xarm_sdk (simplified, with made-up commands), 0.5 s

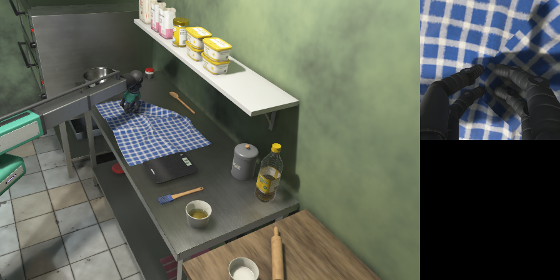R 271 913 23, -28 17 -95, 51 86 0, 13, tips 18 -15 146, 18 14 146, -18 14 146, -18 -16 146. Camera 1059 -688 1039, -15 81 -56, 97 24 9
arm.set_servo_cartesian([270.9, 912.5, 22.6, -179.8, -19.1, 149.1])
arm.set_gripper_position(90)
arm.move_thumb(18.3, -15.2, 146.2)
arm.move_index(18.4, 14.1, 146.2)
arm.move_middle(-18.4, 14.4, 146.4)
arm.move_ring(-18.4, -15.6, 146.2)

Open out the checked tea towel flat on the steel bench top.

arm.set_servo_cartesian([270.8, 912.6, 22.7, -179.8, -19.1, 149.1])
arm.set_gripper_position(3)
arm.move_thumb(18.3, -6.7, 146.8)
arm.move_index(18.4, 8.1, 146.8)
arm.move_middle(-18.4, 8.0, 146.9)
arm.move_ring(-18.4, -7.2, 147.0)
